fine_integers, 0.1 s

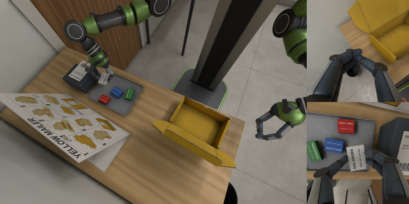R 577 -427 80, 23 -5 -97, 24 -96 10, 36, tips 0 -29 145, 12 23 147, -12 24 147. L 493 278 134, 80 -22 -56, -47 -81 -35, 0, tips 0 -3 141, 12 1 144, -12 1 144. Base. Camera 768 25 670, -32 -25 -91, -53 84 -5
57668,-42714,7980,30212,3941,3367,3565,0,-2922,14499,1152,2310,14675,-1152,2395,14651,49259,27800,13415,-25408,9347,-14316,0,0,-258,14076,1151,121,14376,-1152,110,14380,0,0,0

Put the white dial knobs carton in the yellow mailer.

57646,-42693,7998,30208,3942,3371,2062,0,-2191,14401,1151,1706,14569,-1152,1875,14534,49226,27812,13418,-25407,9347,-14320,33,0,-2121,12768,1152,1766,13377,-1151,1758,13380,-1,2,1
